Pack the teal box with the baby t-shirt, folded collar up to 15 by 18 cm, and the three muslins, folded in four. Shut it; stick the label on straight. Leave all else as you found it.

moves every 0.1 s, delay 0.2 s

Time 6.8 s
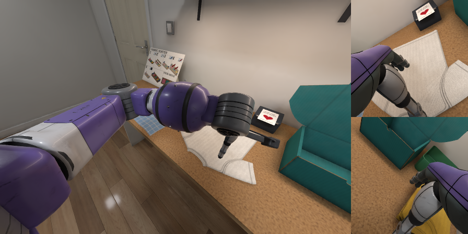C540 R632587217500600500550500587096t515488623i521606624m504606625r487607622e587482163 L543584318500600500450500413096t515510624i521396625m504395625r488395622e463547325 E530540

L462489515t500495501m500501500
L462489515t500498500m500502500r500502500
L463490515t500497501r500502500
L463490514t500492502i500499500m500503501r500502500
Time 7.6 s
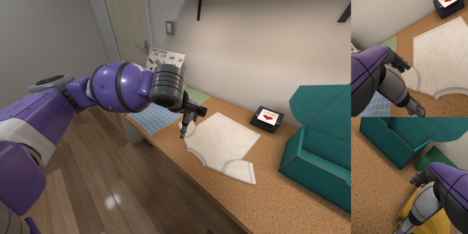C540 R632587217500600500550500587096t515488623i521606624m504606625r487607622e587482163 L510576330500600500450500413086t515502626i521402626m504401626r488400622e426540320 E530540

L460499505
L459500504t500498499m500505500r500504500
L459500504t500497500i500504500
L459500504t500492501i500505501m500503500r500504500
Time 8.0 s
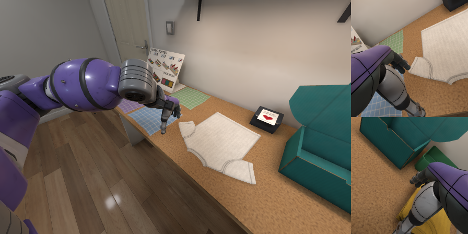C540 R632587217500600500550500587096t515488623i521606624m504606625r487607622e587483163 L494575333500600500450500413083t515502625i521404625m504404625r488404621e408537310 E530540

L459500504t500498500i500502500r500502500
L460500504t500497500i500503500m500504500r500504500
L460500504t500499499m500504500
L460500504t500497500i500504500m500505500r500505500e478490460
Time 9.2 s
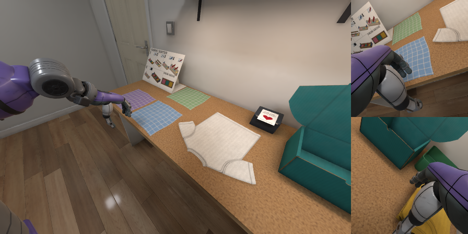C540 R632587218500600500550500587096t515488623i521606624m504606625r487607622e587483163 L447575337500600500450500413053t516486624i521418625m504417625r488415621e379524265 E530540

E498501
E481513
E452535
E420558
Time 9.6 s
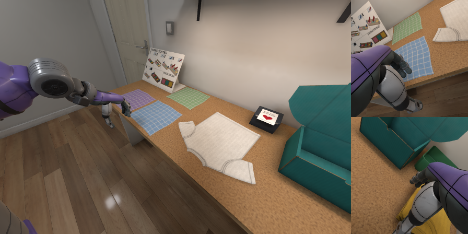C540 R632587218500600500549500587096t515488623i521606624m504606625r487607622e587483163 L446575337500600500451500413059t515491624i521416626m504416625r488415621e379524265 E530540

E401573
E402572
E426555
hold
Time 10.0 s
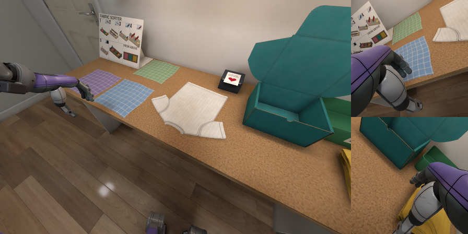C553 R629583262500600500520500598096t515488623i521606624m504606625r487607622e604478196 L416571318500600500480500402059t515491624i521416626m504416625r488415621e374520228 E512553

hold
hold
hold
hold
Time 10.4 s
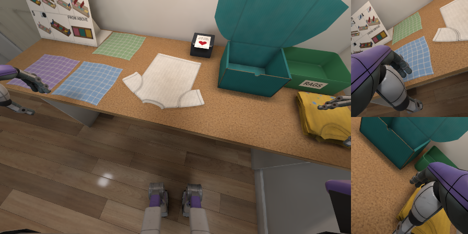C562 R621581289500600500500500600096t515488623i521606624m504606625r487607622e609476219 L401568301500600500500500400059t515491624i521416626m504416625r488415621e378518206 E500562

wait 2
B501501499
B503504496
B505509492
B508515487
B511520483
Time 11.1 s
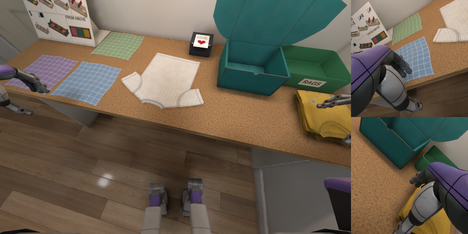C562 R620581289500600500500500600096t515488623i521606624m504606625r487607622e609476220 L401568301500600500500500400059t515491624i521416626m504416625r488415621e378518205 E500562

B514524480
B517528477
B519531474
B520533471
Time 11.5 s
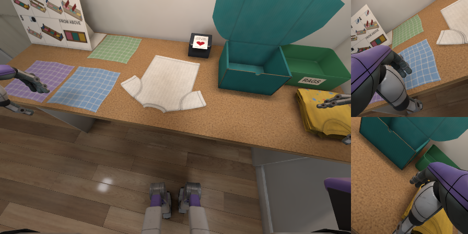C562 R620580289500600500500500600096t515488623i521606624m504606625r487607622e610476220 L401568301500600500500500400059t515491624i521416626m504416625r488415621e379518204 E500562

B522535468
B522537467
B523537467
B523538467
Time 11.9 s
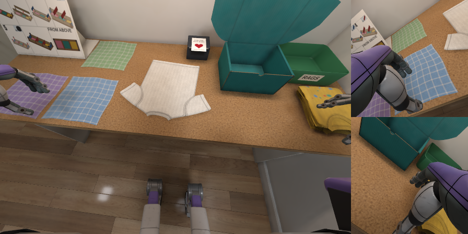C562 R620580289500600500500500600096t515488623i521606624m504606625r487607622e611476220 L401568301500600500500500400059t515491624i521416626m504416625r488415621e380518203 E500562

B523537468
B521535470
B520533472
B518531473
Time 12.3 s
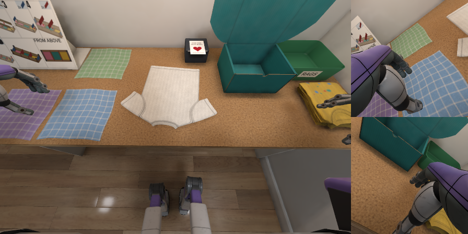C562 R621580289500600500500500600096t515488623i521606624m504606625r487607622e611476220 L401569301500600500500500400059t515491624i521416626m504416625r488415621e380518203 E500562

B516527476
B514523480
B511519484
B508514487
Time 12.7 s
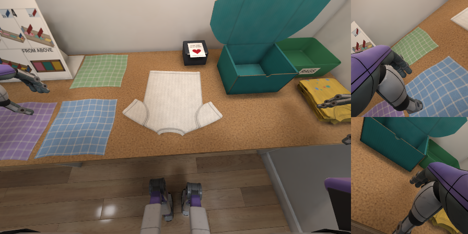C562 R621580289500600500500500600096t515488623i521606624m504606625r487607622e611476220 L401569301500600500500500400059t515491624i521416626m504416625r488415621e380518204 E500562

B505509492
B503504496
hold
hold
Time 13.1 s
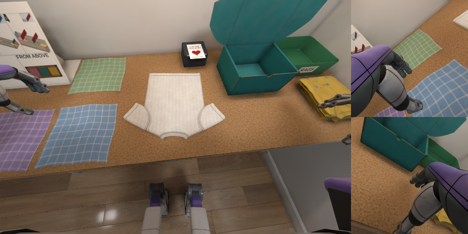C562 R621580289500600500500500600096t515488623i521606624m504606625r487607622e610476220 L401569301500600500500500400059t515491624i521416626m504416625r488415621e378518205 E500562

hold
hold
hold
hold
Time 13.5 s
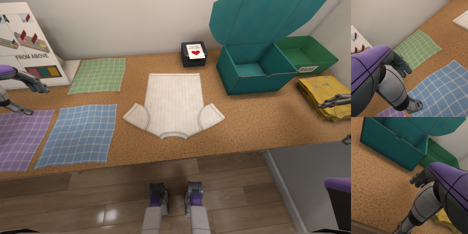C562 R620580289500600500500500600096t515488623i521606624m504606625r487607622e609476220 L401568301500600500500500400059t515491624i521416626m504416625r488415621e378518205 E500562

hold
R499501501
R497502504502501500500
R494505508504501501500
R491508512505501502500
R485511517506501503500
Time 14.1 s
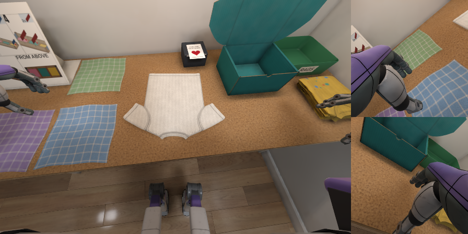C562 R620581290500600501500499600096t515488623i521606624m504606625r487607622e610477219 L401568301500600500500500400059t515491624i521416626m504416625r488415621e378518205 E500562

R478513523507501504500e521537491
R470513526506500504500e522544493
R459513528504498505500e522550499
R449510529502494505500e520553507
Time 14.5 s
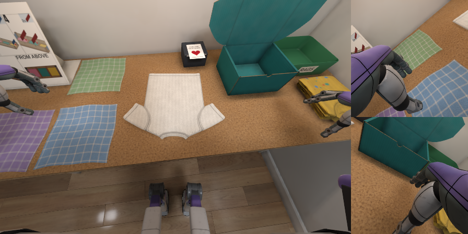C562 R614585298496599510502490600096t515488623i521606624m504606625r487607622e616488216 L401568301500600500500500400059t515491624i521416626m504416625r488415621e378518205 E500562

R439505529501489504500e517554516
R432499525499485503500e513551524
R424493520498480502500e509547534
R425487512498475500500e503537540
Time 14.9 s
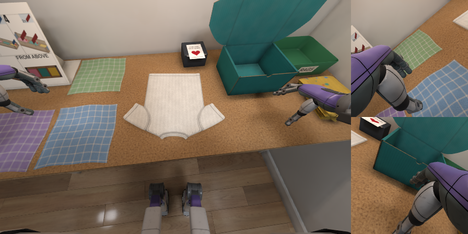C562 R593589309488599512495487599096t515488623i521606624m504606625r487607622e625509218 L401569301500600500500500400059t515491624i521416626m504416625r488415621e378518205 E500562

R425482504498471498500
R432480496498470496500e496522546
R440479490499470494500e493514545
R451479486500472493500e491505541
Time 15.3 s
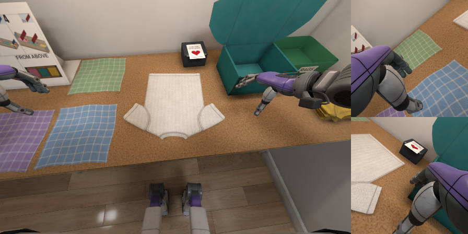C562 R562584315485599504462490592096t515488623i521606624m504606625r487607622e627526235 L401568301500600500500500400059t515491624i521416626m504416625r488415621e378518205 E500562

R463483484501475493500
R473486486501479494500
R483491490501486495500
R491495494500492497500
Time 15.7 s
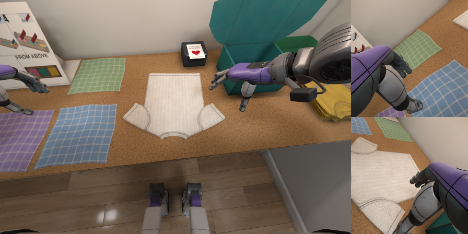C562 R540576309495600500427497569096t515488623i521606624m504606625r487607622e623530252 L401568301500600500500500400059t515491624i521416626m504416625r488415621e378518205 E500562

R496498497500497499500
R499499500
hold
hold
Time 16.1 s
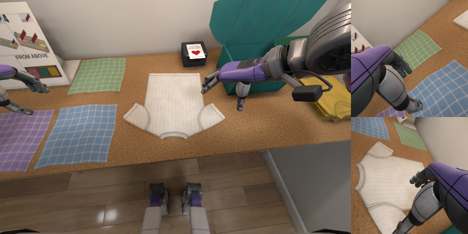C562 R536573306500600500418500558096t515488623i521606624m504606625r487607622e621530257 L401568301500600500500500400059t515491624i521416626m504416625r488415621e378518205 E500562

R494501505t500502501i500498501m500497500r500497500 L504501501500504500500t500497500i500502500m500502500r500503500
R488502511500499500500t500507502i500496501m500498500r500495500 L508502502500508500500t500494500r500506500
R481503517t500501501i500498501m500498500r500498500 L512504503500511500500t501479498i500511499m500506499
R478503520500499500500t500505500i500495500m500495500r500495500e482504531 L515505503500514500500t500497500i500503500m500504500
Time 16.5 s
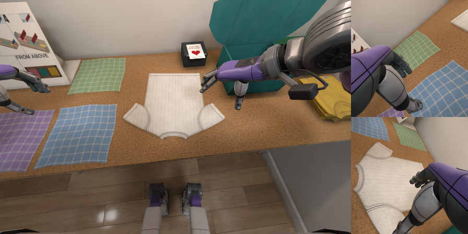C562 R534573308500600500418500558096t515489623i521604625m504605625r488605622e621530259 L402568301500600500496500400057t515489624i521417626m504417625r488417621e378518206 E500562

R476504522500499500500t500504500e480503532 L516505503500515500500t499500500i500504500m500505500r500504500
R476504522500498500500i500495500m500495500r500495500e481505529 L516506503500516500500t500499500i500503500m500502500r500506500
R476505522i500497500m500495500r500496500e480505527 L516507504500515500500t500499500i500502500m500502500r500502500
R477506521501499500500i500495500m500495500r500495500 L517507504500515500500t500497500i500505500m500505500r500505500
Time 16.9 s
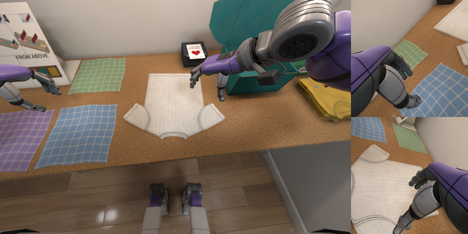C562 R525575316500600499417501556089t515495624i521598625m504600625r488599622e614532271 L408571303500600500476500403044t515482624i521423625m504423625r488422622e377518209 E500562

R476507521501498500500t500501499m500495500r500496500 L517508503500515499500t500497500i500505500r500505500
R477507521t500504500i500495500m500495500r500495500 L516508503500515499500i500505500m500505500
R477507521500499501500t500505500m500495500 L517509504500515500500t500496500m500501500
R477508521500499501500t500505500i500495500m500495500r500495500 L517510504500515500500t501485497i500508498m500504499
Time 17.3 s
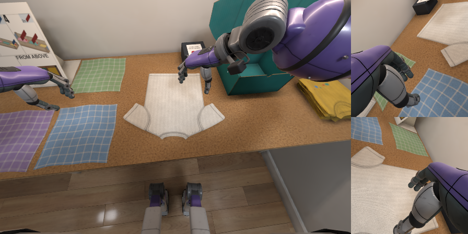C562 R515578325501600500416501554081t515497624i521593625m504594625r488594622e605535282 L415574304500600500456500410034t515478624i521429625m504428625r488429622e376520214 E500562

R477508521500498500500t500504500m500496500r500496500 L517510504500516500500t500499500i500502500m500501500
R478508520t500504500i500495500m500495500r500495500 L516510503500515500500t501491498i500506499m500504499
R478508520501499500500t500504500i500496500m500496500r500496500 L516510503500515500500t499507502i500496501m500500501
R478509521501499500500t500504500i500495500m500495500r500495500 L517511504500515500500t499506501
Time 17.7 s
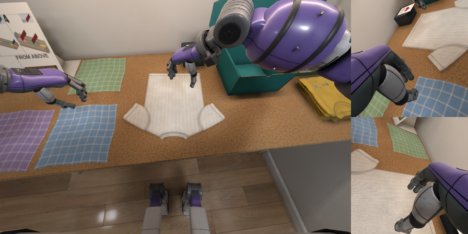C562 R505581334500600499414501552069t515503625i521588625m504588625r488588622e595538290 L422578306500600500436500423023t516470623i521434625m504430625r488430622e375521221 E500562

R479509520501498500500t500504500i500496500m500496500 L517511504500515500500t499507501
R479510520t500504500i500495500m500495500r500495500e476502512 L517511504500515500500
R479510520500498501500t500504500m500496500 L517511503500515500500
R478510520t500504500i500495500m500495500r500495500 L517512504500515500500
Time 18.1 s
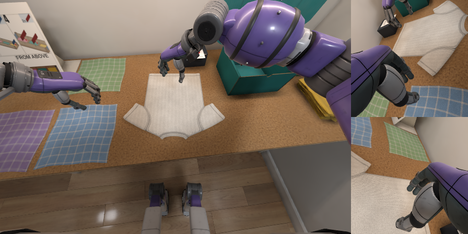C562 R496585342501600500413501550059t515508625i521582625m504582625r488583622e584540296 L429583307500600500421500439029t515475624i521431625m504431626r488430622e374524229 E500562

R478512520501498500500t500504500m500496500 L517514504500515499500
R479513520501498500500t500505500i500495500m500495500r500495500 L517515504500515499500
R479515520t500505500i500496500r500496500 L517516503500515500500
R479515520500498500500t500507500i500495500m500495500r500495500 L517516504500515500500
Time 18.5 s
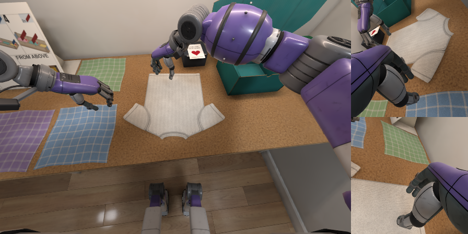C562 R487590351500600500412500547049t515513625i521577625m504577625r488577622e573541301 L436588309500600500409500458030t515476624i521431625m504431626r488430622e375528238 E500562

R480515519501498500500t500505500i500496500r500496500 L517517504500515500500
R480516519501498500500t500505500i500495500m500495500r500495500 L517518504500515500500
R481516519t500505500 L517519504500515500500e509510525
R481515519501498500500t500505500 L517519503500514500500e509509523
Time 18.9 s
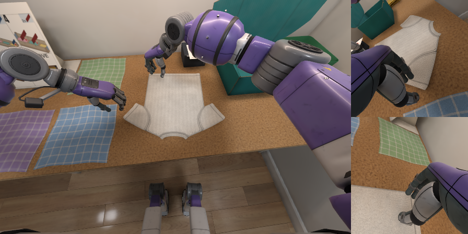C562 R478596359500600499411500545036t515520625i521571625m504571625r488572622e559544303 L444595311500600500402500479030t515476624i521431625m504431626r488430622e377532249 E500562

R485513515t500507498i500496499m500498499 L514514503501511500500e509509519
R489510510t501514497i500492499m500496499 L510510502500508500500e506505513
R495505505t499500500i500501500m499500500 L505505501500504500500e504502508
R499501502500500500500m500501501 Le501501502
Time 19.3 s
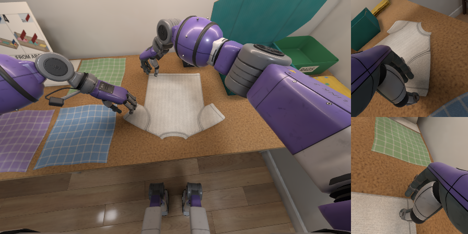C562 R471602366500600500410500543025t516527624i521566625m504568625r488569622e544546303 L450602312500600500400500498030t515476624i521431625m504431626r488430622e381537258 E500562

R501500501m500502501
hold
R500501500t500499500 L500501500
R501506499 L501506499
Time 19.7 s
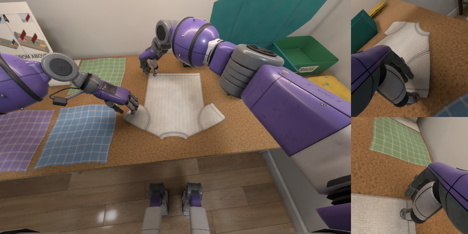C562 R470603367500600500410500543027t515526624i521568625m504568625r488569622e540546303 L451603312500600500400500500030t515476624i521431625m504431626r488430622e382537260 E500562

R501511499 L502511497
R501510499 L502510498
R500506500 L501506499
R500504500 L500505500
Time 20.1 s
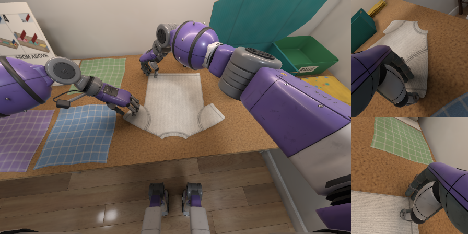C562 R470606367500600500410500543028t515525624i521568625m504568625r488569622e540548303 L451606311500600500400500500030t515476624i521431625m504431626r488430622e382538260 E500562

R499504500 L500505500
R500503500
hold
Li501500500
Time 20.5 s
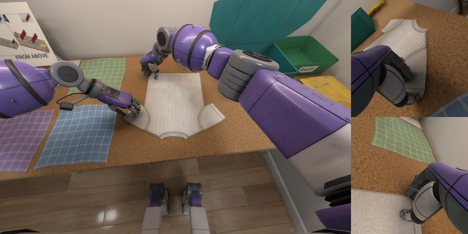C562 R470608367500600500410500543028t515525624i521568625m504568625r488569622e539549302 L452607311500600500400500500030t515476624i521431625m504431625r488430622e382539260 E500562

Rm500501500
Lm499500500
R500501500 L500502500
R500502500t500502500i500498500m500498500r500498500e500497501 Lt500498500i500502500m500502500r500503500
Rt501506499r500495500e501497500 L500502500t501492498i500504499m500502499r500507500
R502502499t502518495i500491498m500495498r500495500 L501502500t502481495i499510497m500505498
R502502499t504533487i500483494m500490496r500496500 L502502500t503469489i499517495m500509497
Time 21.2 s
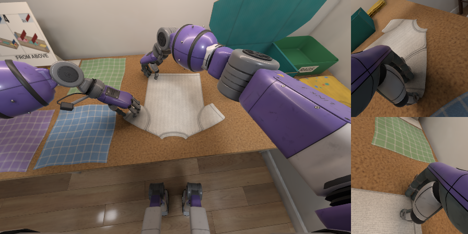C562 R470608367500600500410500543027t515526624i521567625m504567625r488568622e539548303 L452608311500600500400500500028t515475624i521432625m504432625r488431622e382539261 E500562

R503501499t505537481i499478491m500487495r500497500 L503501500t504467484i499521493m501511497
R503500499t503526486i499484493m500490497r500497500 L503501500t503475487i500517494m501511497r500503500
R503500499t503518491i499484494m501493499r500496500 L502500500t504477487i499519493m500508498r500504500
R502500499t504518490i500483493m501492498r500496500 L502500500t504477487i499520492m500507498r500505500
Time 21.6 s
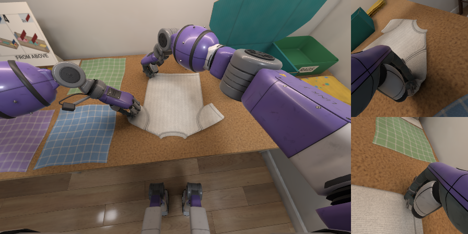C562 R471608366500600500410500543000t516551616i520557622m504558622r488562622e541548303 L453608311500600500400500500000t516454618i521440623m504441622r488437621e383539261 E500562

R502500499t504518489i500480492m501491497r500496500 L503501500t504476486i498521491m500507498r500505500
R502500499t503519488i500479491m500490496r500496500 L503501500t504477487m500507498
R502501499t503517490i498481492r500496500 L503501500t503479489i499520492r500503500
Rt502515492i497484493m500492497 Lt504482492i504519494m501505499
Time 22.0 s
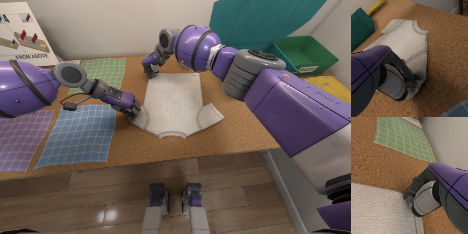C562 R472608366500600500410500543000t517553616i523556623m504556623r488557622e542549303 L454608311500600500400500500000t515453619i518440624m504445622r488443622e383540262 E500562

Rt502511495i499485494m501494498r500498500 Lt503485493i503517494m501504499r500502500
Rt502509497i502485495r500498500 Lt500488495i500516495r500503500
Rt502512495i499484494m501493498 Lt500486494i500517494m500504499
Rt504522486i498477489m501490495r500498500 Lt503474484i499525489m500508496
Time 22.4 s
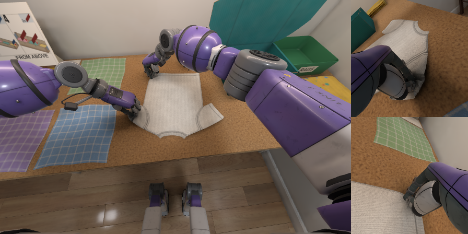C562 R472608366500600500410500543000t516552617i521557624m504555624r488554622e543549303 L454608312500600500400500500000t518453620i520440625m504446623r488445622e383540262 E500562

Rt504524484i498476488m501489494 Lt503470481i499527488m501509496r500501500
Rt504524484i497476488 Lt503469480i498527487m501509496r500501500
Rm501492496r500499500
Li498528487m500508496r500501500
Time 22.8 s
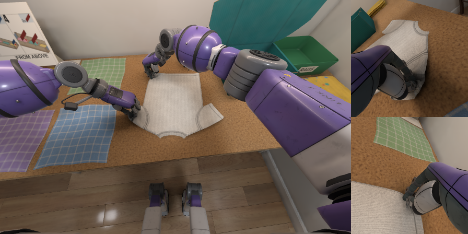C562 R472608366500600500410500543000t515554618i522556625m504551622r488552622e543549303 L454608312500600500400500500000t518453621i521441626m505449623r488448622e383540262 E500562

Rt500489507i499497501m499500503r500495500 Lt503468480r500501500
hold
Rt499492506i499495500m499498502 L500503499t503467479i498529486m500509496r500502500
R500502500500500500500t500497503i500492499m500496501 L500503499
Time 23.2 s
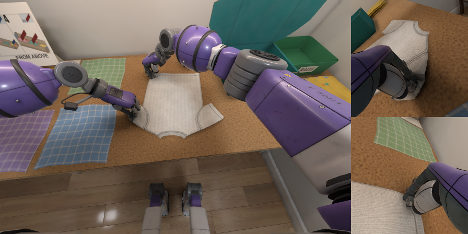C562 R472608366500600500410500543000t516551621i522556626m504550624r488549622e543549303 L454608312500600500400500500000t519453621i522441626m505449623r488449622e383540262 E500562

Rt500498502i500492498m500497500
R500503500t500501500 Li498530486r500501500
Rt502519492i497481493m501492496
Rt505534481i496472488m502488493 Lt503466478i498530485
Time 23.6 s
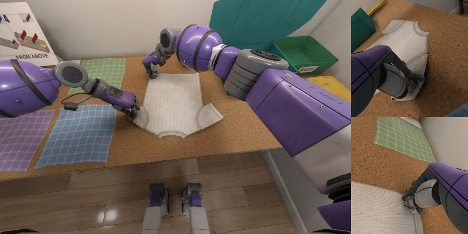C562 R472608366500600500410500543000t515548624i522555627m504548626r488547622e544549303 L455608312500600500400500500000t518453621i521441626m503451623r488450622e383540262 E500562

R501501500t507541473i497467483m502485491 L500500499m501507496r500501500
R502498500i498467483 L501496499
R502496500 L502493499t503466478
R502494500i496471484 L502491500i497531485
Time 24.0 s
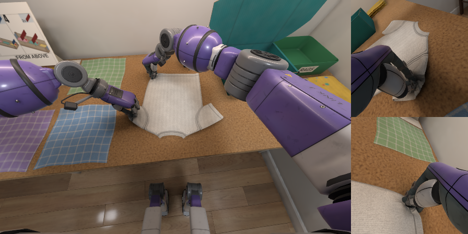C562 R473608366500600500410500543000t514551623i522552626m503547626r488547622e544549303 L455607311500600500400500500000t518453621i522441626m503454622r488451622e383540262 E500562

R502494500i495471484 L503491500
R502495500 L505491500
R502496500 L507490500
R503495501 L508490500
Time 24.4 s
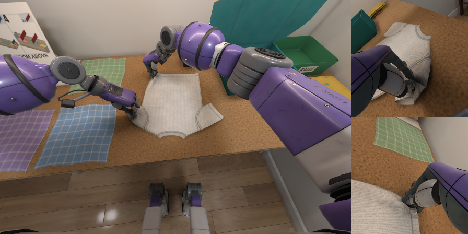C562 R474605366500600500410500543000t514552623i522551626m504547626r488547622e545548303 L456604311500600500400500500000t518451621i522440627m503455621r488452622e383539262 E500562

R502495501 L507490500r500501500
R502495500 L506491500
L504494500
hold
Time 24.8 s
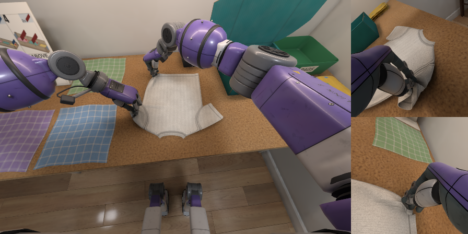C562 R474604366500600500410500543000t514553622i523551626m504547626r488547622e547547303 L459599311500600500400500500000t517448620i523441627m503454621r488452622e383538263 E500562

hold
Rt507537475
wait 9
R502497501 L506493500
R504493501 L512485500
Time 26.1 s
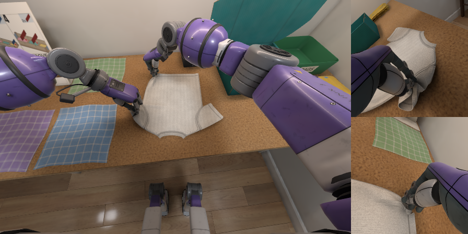C562 R475603366500600500410500543000t514553622i523551626m504547625r488547622e547547304 L460598311500600500400500500000t517448620i523441627m503454621r488453622e384538264 E500562

R505492501 L515483500
R506493500 L515484500
R505493500 L516486500e506495511
R506493500 L517486500e507493513
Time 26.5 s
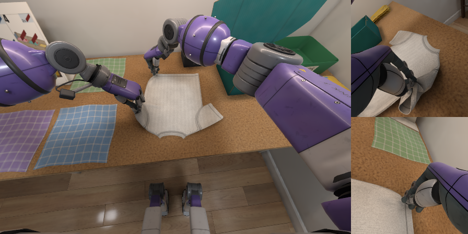C562 R476601366500600500410500543000t514553622i523551626m504547625r488547622e549546304 L463594311500600500400500500000t517448620i523441627m503454621r488453622e385537266 E500562

R507494500 L518487501
R508494500t501490502i498499499m500504500r500504500e509495501 L520488500
R508494501t500490501i499500500e508494501 L521490501
R508497501i500498499 L521494500
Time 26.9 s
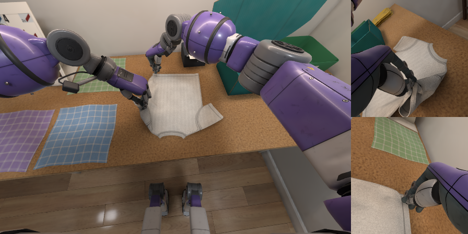C562 R479598366500600500410500543000t514553622i523551626m504547625r488547622e552545304 L470588311500600500400500500000t517448620i523441627m503454621r488453622e387535271 E500562

R508499500t499498499i500494498m499501500 L521498501
R508499500t499498500m499502501 L521501501
R509501501 L521504501
R508502501i499496499 L519506500
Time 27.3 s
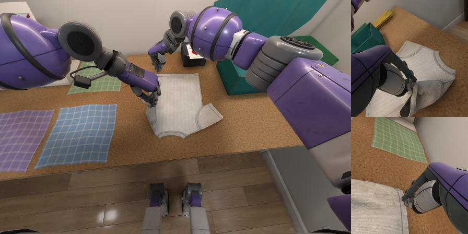C562 R482596366500600500410500543000t515548622i523554626m504548624r488551622e555543304 L479585311500600500400500500000t517448620i523441627m503454621r488453622e392535277 E500562

R505502500t499497500i499497499 L513504500
R502501500
Ri500497499
hold
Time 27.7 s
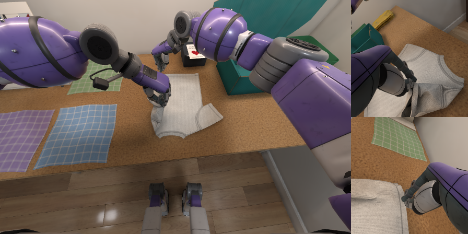C562 R485597366500600500410500543000t515548621i523553626m503547624r488551622e557544304 L487587312500600500400500500000t517448620i523441627m503454621r488453622e397536282 E500562

Rt498498500
hold
hold
hold
hold
